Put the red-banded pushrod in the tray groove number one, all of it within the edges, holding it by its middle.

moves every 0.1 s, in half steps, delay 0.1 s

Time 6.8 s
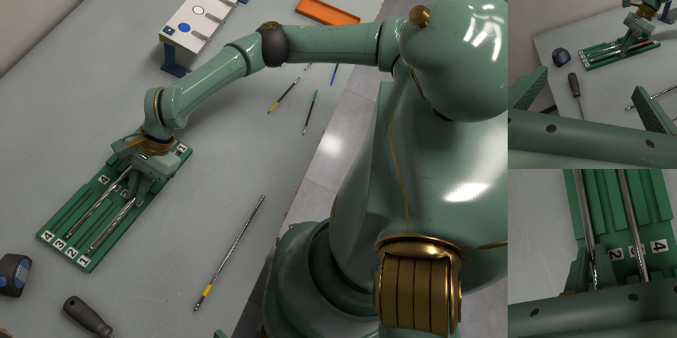C560 R462708345470583452415500552010e530666422 L494659265438536570578532553110e583686224

R502514500
R502512500
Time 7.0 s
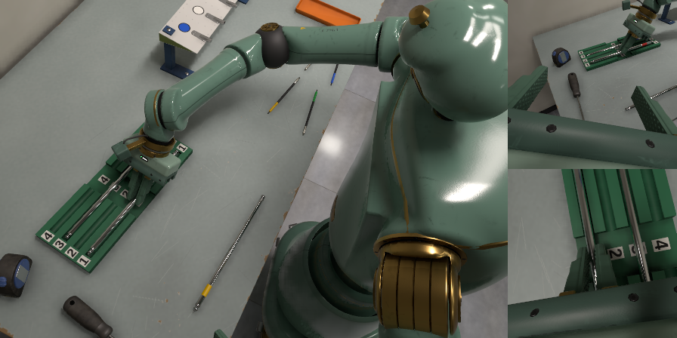C560 R463709345471583453415500552010e530667422 L494659265438536570578532553110e583686224

R500508500
hold
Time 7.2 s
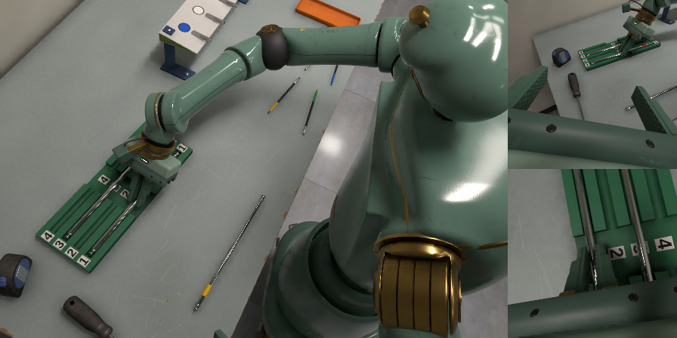C560 R463711345471583453415500552010e531668422 L494659265438536570578532553110e583686224

hold
R502500500500500500511
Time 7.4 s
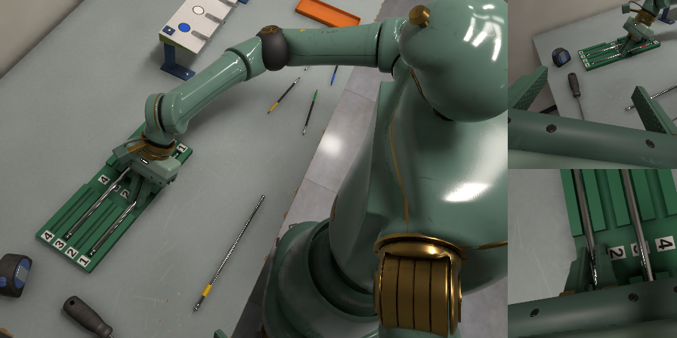C560 R462711345470583453415500552010e531668421 L494659265438536570578532553110e583686224

hold
hold
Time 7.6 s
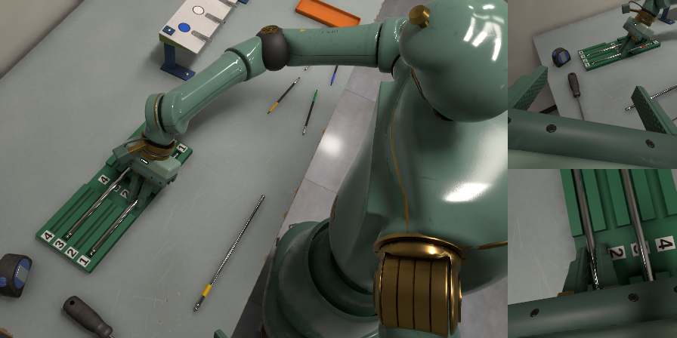C560 R463711345470583453415500552021e531668421 L494659265438536570578532553110e583686224

hold
R500496502
R500486502
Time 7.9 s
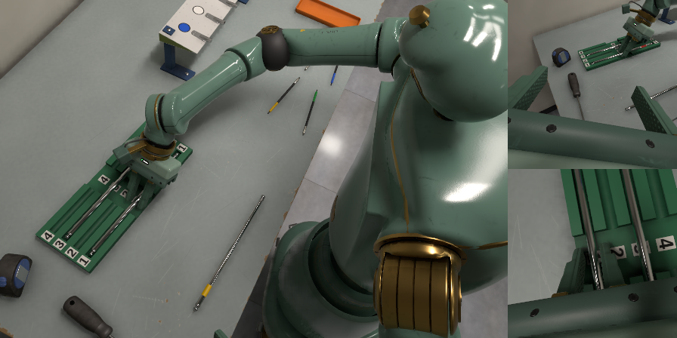C560 R463711345471583453415500552021e531668421 L494659265438536570578532553110e583686224

R504470502
R511452507
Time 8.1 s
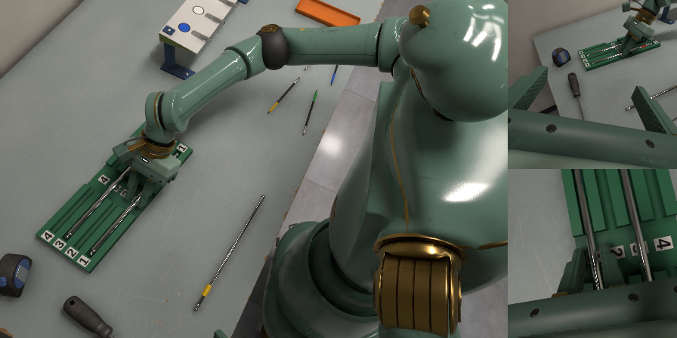C560 R463710345471583453415500552021e530667422 L494659265438536570578532553110e583686224

R520440516500500500520
R535434526
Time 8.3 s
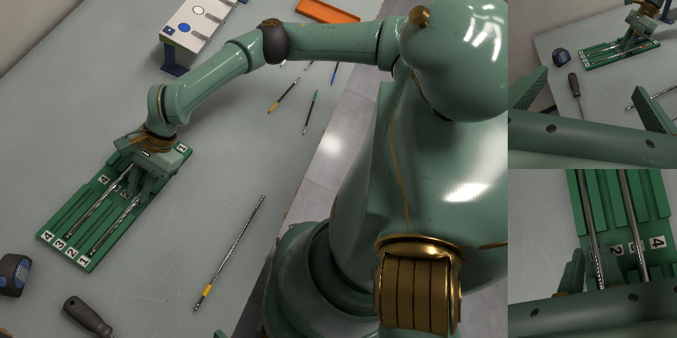C560 R464704346470583453415500553021e530665424 L494659265438536570578532553110e583686224

R548434537500498498528
R553446539
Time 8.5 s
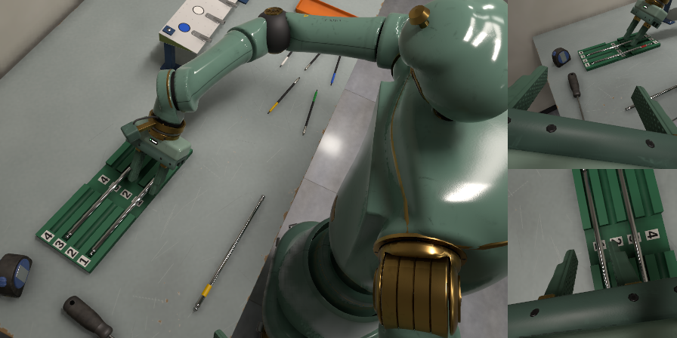C560 R468696349470583453415499553055e531662429 L494659265438536570578532553110e583686224

R548462535500500500510
R539474530
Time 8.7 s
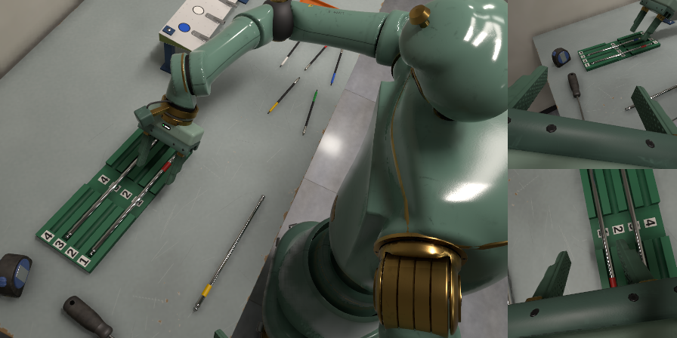C560 R474691354470583452415500552070e533659435 L494659265438536570578532553110e583686224

R533482523
R519490512
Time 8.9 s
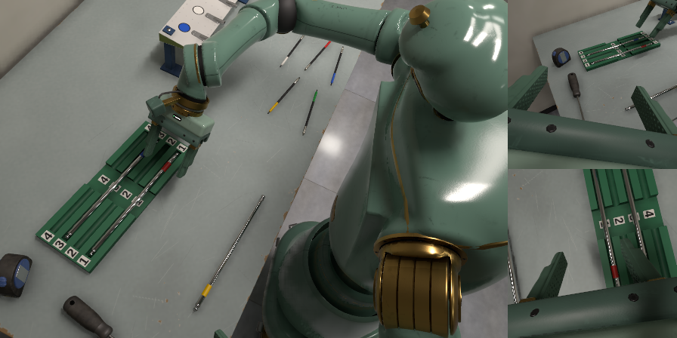C560 R478688357470583453415499553070e535658440 L494659265438536570578532553110e583686224

R507496505
hold
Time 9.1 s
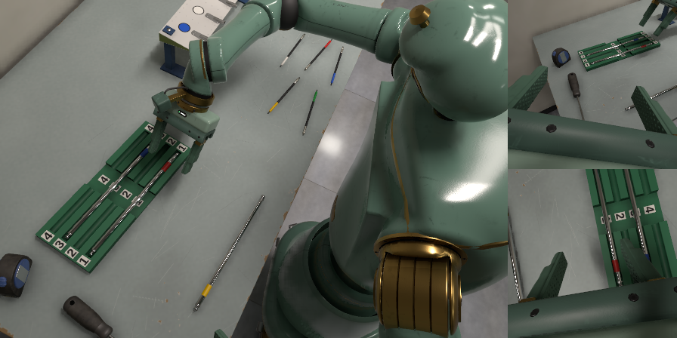C560 R480688358470583452415499553070e536657442 L494659265438536570578532553110e583686224

hold
hold
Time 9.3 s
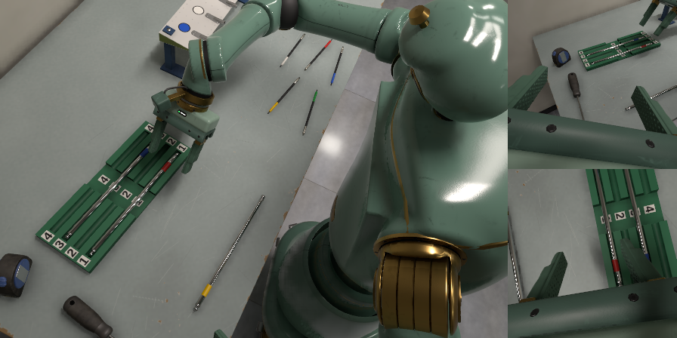C560 R479688358470583452415500553070e536657442 L494659265438536570578532553110e583686224

hold
hold
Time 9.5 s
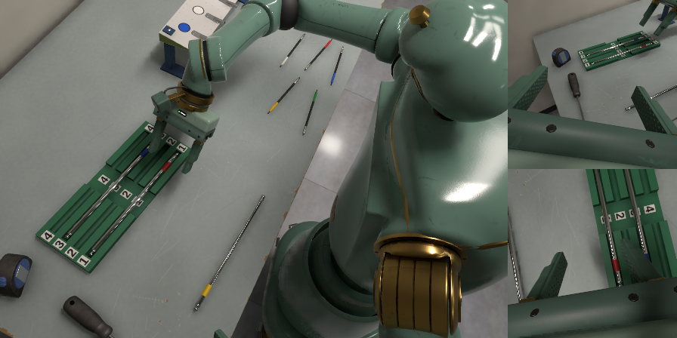C560 R480688358470583452415500552070e536657442 L494659265438536570578532553110e583686224

hold
hold
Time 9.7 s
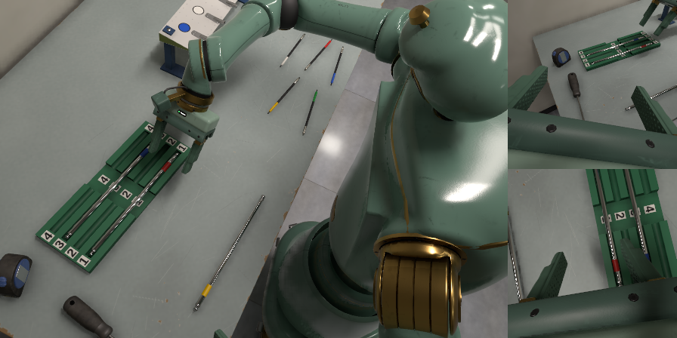C560 R479688358470583452415500552070e536657442 L494659265438536570578532553110e583686224

hold
hold
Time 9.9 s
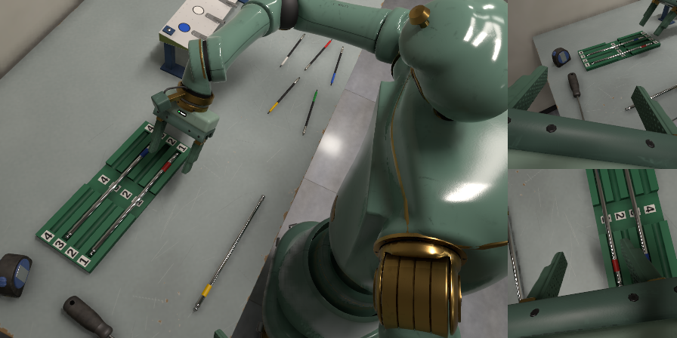C560 R479688358470583452415500552070e536657442 L494659265438536570578532553110e583686224

done
